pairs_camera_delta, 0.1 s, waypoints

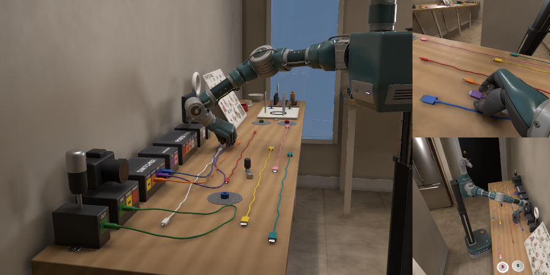R 88 19 1832, 15 72 68, 97 4 -26, 12, tips 15 27 124, 15 67 125, 6 43 74, -10 40 66, -21 39 60. Base. Camera 454, -2 -97 -23

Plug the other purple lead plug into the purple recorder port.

position x=+0 y=+5 z=+1 rotation rx=+0.2 ry=+0.1 rz=+0.3 grip=-1 thumb thumb_x=+0 thumb_y=+3 thumb_z=-1 index index_x=+0 index_y=-3 index_z=-1 middle middle_x=+0 middle_y=+0 middle_z=+0 ring ring_x=+0 ring_y=-1 ring_z=-1 little little_x=+0 little_y=+0 little_z=-1 | base forward=+0 left=+1 turn_left=+0.0
